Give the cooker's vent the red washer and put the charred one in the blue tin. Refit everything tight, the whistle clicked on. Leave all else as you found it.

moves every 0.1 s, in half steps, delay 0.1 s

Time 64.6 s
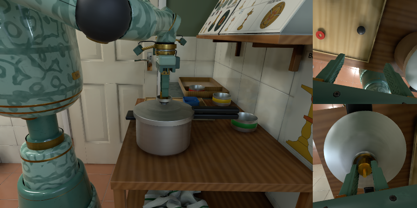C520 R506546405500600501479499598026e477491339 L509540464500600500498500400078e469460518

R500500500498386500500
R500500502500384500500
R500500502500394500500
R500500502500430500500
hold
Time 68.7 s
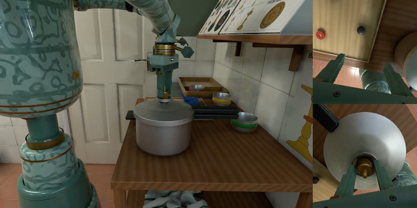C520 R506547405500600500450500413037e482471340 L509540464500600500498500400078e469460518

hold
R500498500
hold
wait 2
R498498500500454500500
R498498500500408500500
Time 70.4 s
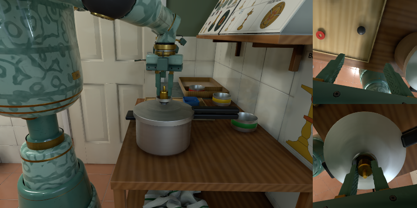C520 R506546405500600501600500501026e479483338 L509540464500600500499500400078e469460518

R499498496498384500500
R499498496498384500500
R499498496498386500500
R501498496498386502500
R500498498498386502500
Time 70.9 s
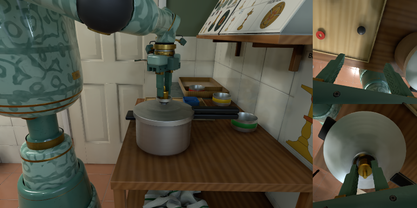C520 R506546405500600501558499581026e478487338 L509540464500600500499500400078e469460518

R500498498498386500500
R500498498498386500500
R500498498498386500500
R500498498498384500500
R500498498498384500500e493520505
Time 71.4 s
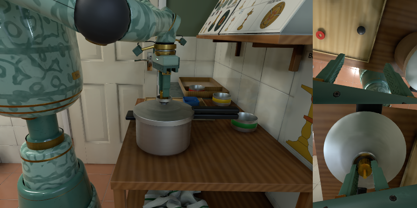C520 R506546405500600501459499591026e476492338 L509540464500600500498500400078e469460518

R500498498498386500500
R500498500498394500500
R500498500498432500500
R500498500498474500500
hold
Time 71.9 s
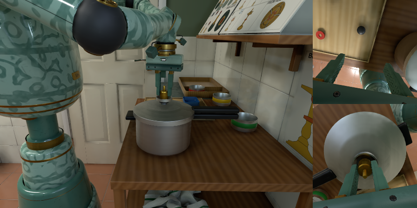C520 R506546405500600501403499523026e475496340 L509540464500600500498500400078e469460518

hold
R500498500500500500511
hold
hold
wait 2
R498500500
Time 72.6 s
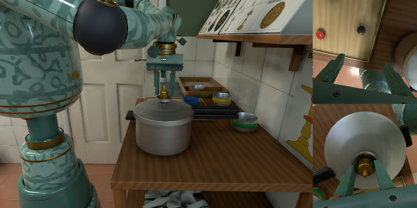C520 R506546405500600500402499521037e475496340 L509540464500600500499500400078e469460518

R498500500500508498500
R498500500500546498500
R498500500500588500500
R500500500500610500500
R500498500500614498500
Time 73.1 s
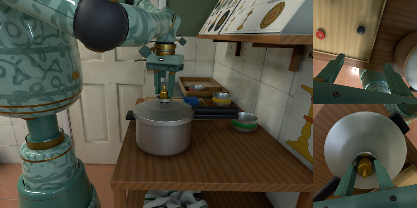C520 R506546405500600500420500560037e476494339 L509540464500600500498500400078e469460518

R498498500500614498500
R498498500500614500500e505488497
R500498500502614500500
R500500500500614498500
R500498500500614498500
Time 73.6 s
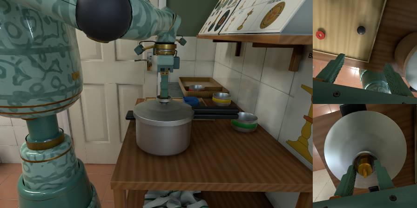C520 R506546405500600500512500599037e477490338 L509540464500600500499500400078e469460518

R498498500500616500500
R498498500502614500500
R498500500500614498500
R500500498500614498500
R498498500500616500500
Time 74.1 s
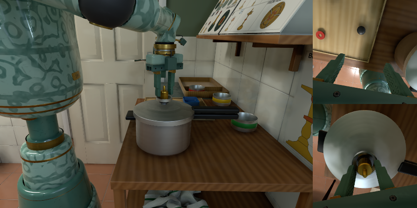C520 R506546405500600500592500540037e479485338 L509540464500600500499500400078e469460518

R500498500502614500500
R498498500502614498500
R498498498500614498500
R498498500500614500500
R500500500502614500500
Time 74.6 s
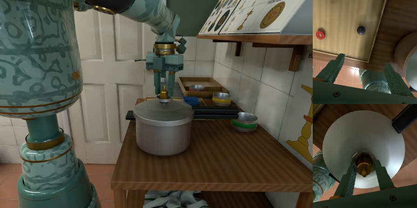C520 R506546404500600500580500440037e480479338 L509540464500600500498500400078e469460518

R500500500502614498500e502486500
R498498500500614498500
R498498500502614500500
R500498500502614500500
R500498500500606498500
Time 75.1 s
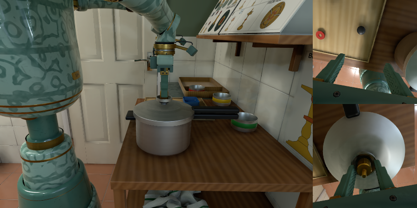C520 R506546404500600500488500401037e481474339 L509540464500600500498500400078e469460518

R500498502500568498500
hold
R498500498500504500500
R498500498500500500463
hold
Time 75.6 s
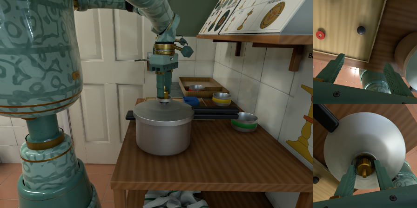C520 R506546404500600500450500413037e482471339 L509540464500600500498500400078e469460518

hold
hold
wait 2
R498498500500454502500
R498498500500406502500
R498498500500388502500
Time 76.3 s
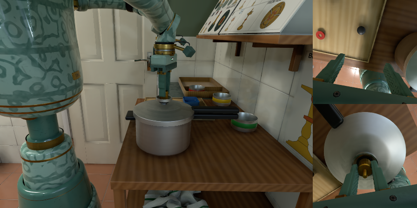C520 R506546405500600500470500405026e482472339 L509540464500600500499500400078e469460518

R498498500498386500500
R498498500498386500500
R498498500498384502500
R498498498498384502500
R498498498498386500500
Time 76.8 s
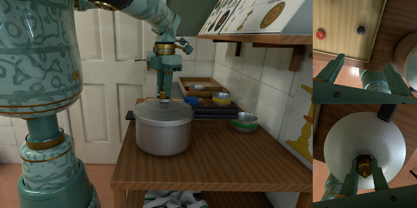C520 R506546405500600501568501427026e481478338 L509540464500600500499500400078e469460518

R498498498498386500500
R498498498498386500500
R498498498498386500500
R498498498498386500500
R498498498498384500500
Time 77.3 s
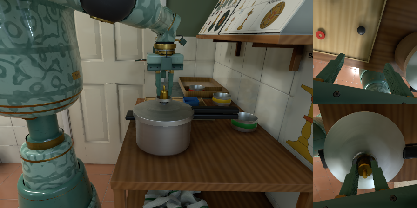C520 R506546405500600501598500521026e479483338 L509540464500600500499500400078e469460518

R498498498498384500500e494524501
R498498498498386500500
R498498498498386502500
R498498498498386502500
R498498498498386502500
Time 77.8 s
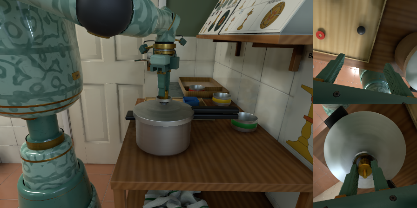C520 R506546405500600501530499595026e478488338 L509540464500600500498500400078e469460518

R500498498498386502500
R500498498498384502500
R500498498498384500500
R500498498498386500500
R500498500498386500500
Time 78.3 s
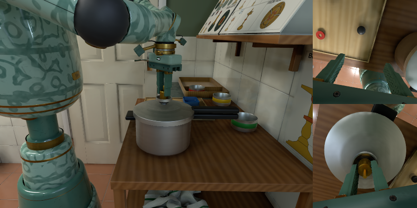C520 R506546405500600501433499574026e476493339 L509540464500600500499500400078e469460518

R500498500498394500500e491520506
R500498500500432500500
R500498500500472500500
hold
hold
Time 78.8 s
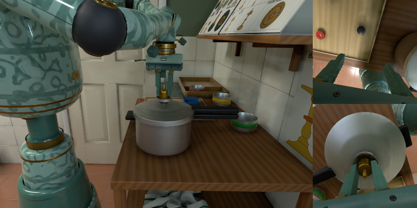C520 R506546405500600500402500521026e475496340 L509540464500600500498500400078e469460518

R500498500500502500511
hold
R498500500500500500500
hold
R498500500500508500500
R498500500500546500500
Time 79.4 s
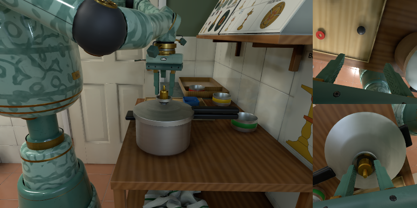C520 R506546405500600500402500521037e475496340 L509540464500600500498500400078e469460518

R500498500500588498500
R500498500500610498500
R498500500500616498500
R498498500500616498500
R500498500502614498500
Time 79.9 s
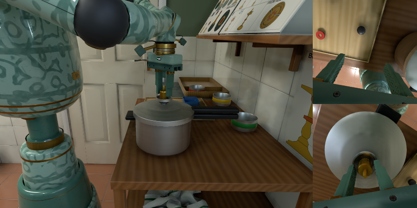C520 R506546405500600500442500582037e476492339 L509540464500600500498500400078e469460518

R500498500502612500500
R498500500500614500500
R500498500500616500500
R498500500500616498500e504488499
R500498498500614498500
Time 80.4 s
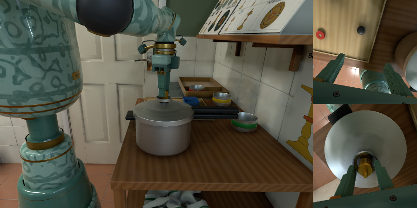C520 R506546405500600500542500591037e478487338 L509540464500600500498500400078e469460518

R498498500502612498500
R500498500502614500500
R500500500500614500500
R500500500500616500500
R498498500500616498500
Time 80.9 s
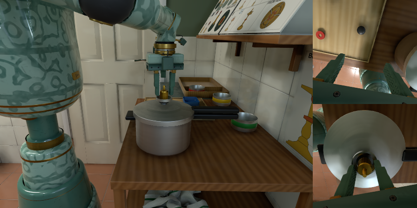C520 R506546404500600500599500510037e479483338 L509540464500600500498500400078e469460518

R498498500502614498500
R498498500502614498500
R500498500502614500500
R500500500502614500500
R500500500500614500500
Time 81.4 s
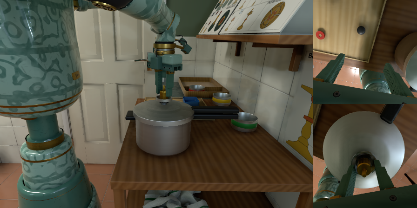C520 R506546404500600500558500419037e481477338 L509540464500600500499500400078e469460518

R498498500500616500500
R498498500502616498500
R498498500502614498500
R498500500500612498500
R500498500500606500500
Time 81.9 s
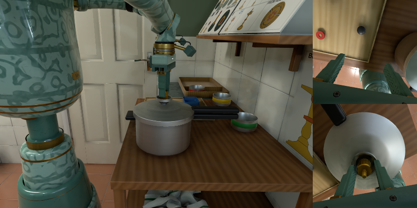C520 R506546404500600500459500409037e482471339 L509540464500600500498500400078e469460518

R500498500502568500500
R500498500502526500500
hold
R498500500500500500463
hold
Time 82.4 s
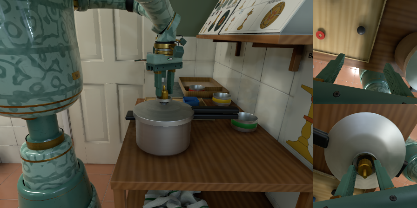C520 R506546404500600500420500441037e482468340 L509540464500600500498500400078e469460518

hold
hold
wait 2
R498500500498454500500
R498500502498406500500
R498500502498386500500
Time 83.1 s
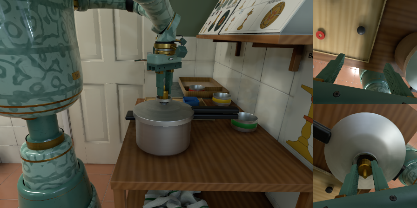C520 R506546404500600500434500424026e482468340 L509540464500600500498500400078e469460518

R498500502498386502500e495532495
R496500501498384502500
R496500501498384502500
R496500499498384502500
R496500499498384502500
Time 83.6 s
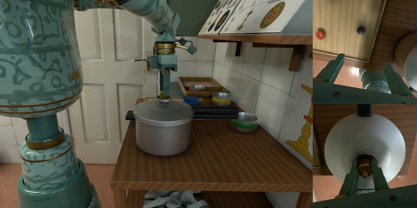C520 R506546405500600501532501405026e481476338 L509540464500600500499500400078e469460518

R496500499498384502500
R496500499498384502500
R496500499498384500500
R496500499498386500500
R496500497498386500500
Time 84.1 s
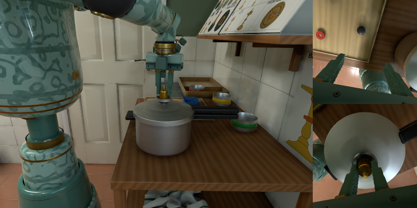C520 R506546405500600501598500481026e480481338 L509540464500600500498500400078e469460518

R496500497498384500500
R496500497498384500500
R496500497498386500500
R496500497498384500500
R498500498498384502500e493524503
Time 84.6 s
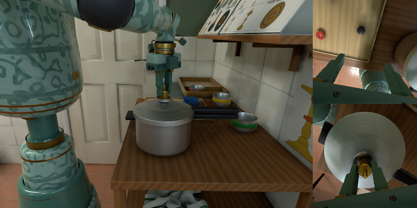C520 R505546405500600501566499575026e478486338 L509540464500600500498500400078e469460518

R498498498498384502500
R498498498498384500500
R498496498498386500500
R498496498498386500500
R498494498498384500500
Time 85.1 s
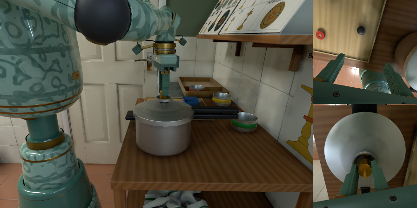C520 R505545405500600501468499595026e477491338 L509540464500600500499500400078e469460518

R500494498498392500500
R498494500498432500500
R498498500500474500500
hold
R500500500
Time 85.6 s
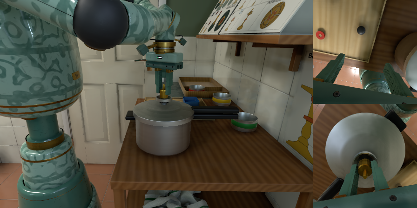C520 R505545404500600500419500558026e476493338 L509540464500600500499500400078e469460518

R500496500
R500484502
R498470498 L498500498
R495466481 L499500484
R495470459 L498500465
R492482432e486496441 L499498439
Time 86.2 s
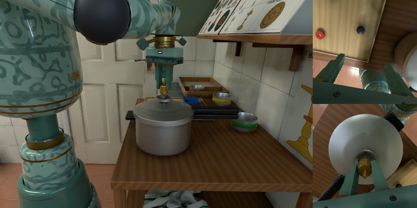C520 R505540403500600501419500558026e477491337 L509540463500600500498500400078e470460518

R489492411 L498500416
R489498399 L497502402
R488498396 L496502398
R487498398498500502500 L496500398
R485498400 L496500398
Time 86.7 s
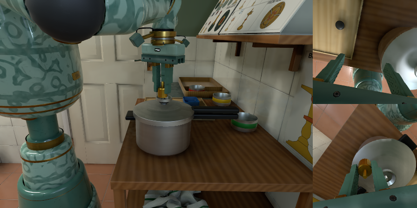C520 R503537381501600501419500558026e470490317 L509541441500600500499500400078e479462502

R488498407 L496500396
R489498415 L498500398
R491498437 L497502404
R495498460 L496502416
R497498481 L497500438
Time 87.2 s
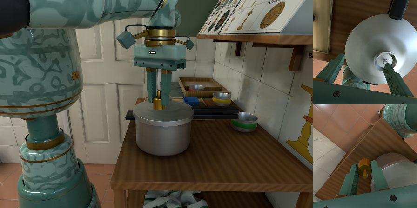C520 R500537358500600500419500558026e458488300 L508541415500600501499501400078e484464478

L501498462
L499498482
L499500494
hold
hold
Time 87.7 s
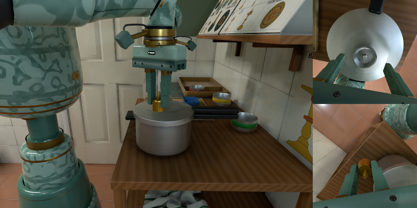C520 R500537356500600500419500558026e457487298 L508541405500600500499500400078e484465469

hold
hold
L500500502
L499500504
hold
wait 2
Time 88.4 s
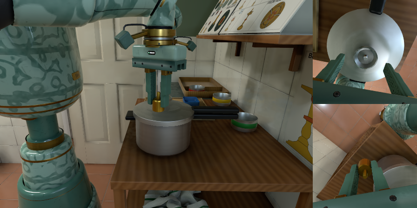C520 R500537356500600500419500558026e457487298 L508541405500600500498500400078e484465470

L498512500500500500491
L498526500
L498532500
L498526498
L498518500
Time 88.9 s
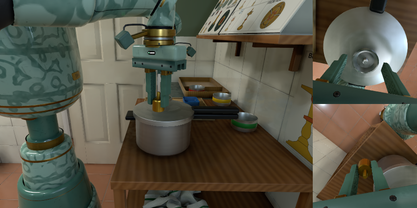C520 R500537356500600500419500558026e457487298 L508547405500600500498500400069e484468469

L500510500
L500504500
hold
hold
L500500502500500500478
hold
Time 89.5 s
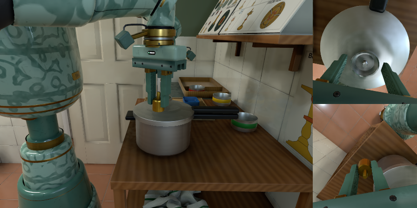C520 R500537356500600500419500558026e457487298 L508549405500600500498500400069e484470468

hold
L498498500
L498496500
L498484500
L500470500
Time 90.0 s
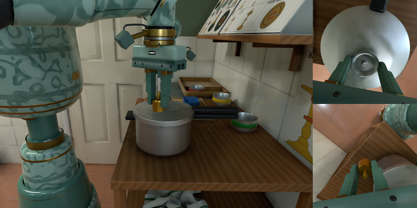C520 R500537356500600500419500558026e457487298 L508549405500600500499500400053e484470468

L500466500
L500470502
L500480502
L498492500
hold
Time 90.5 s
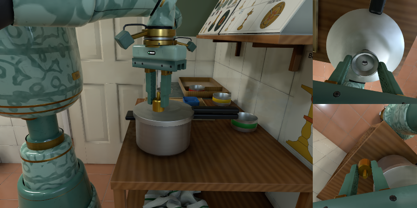C520 R500537356500600500419500558026e457487298 L508542405500600500499500400053e484465469

hold
L497500520
L495500542
R500498502 L492498572
L488498593e492496592
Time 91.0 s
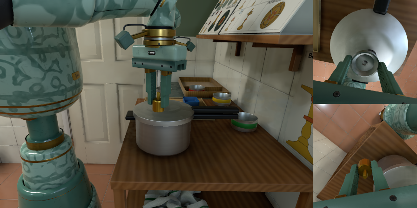C520 R500537356500600500419500558026e457487298 L507542409500600500499500400053e484465473

L485500607
L485500611
L486500613
L484502613
L485510611
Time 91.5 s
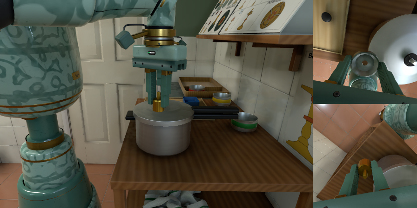C520 R500537356500600500419500558026e457487298 L504542436501600500498500400053e480463499

L487522611
L488542603
L488560589
L492580568
L494596546
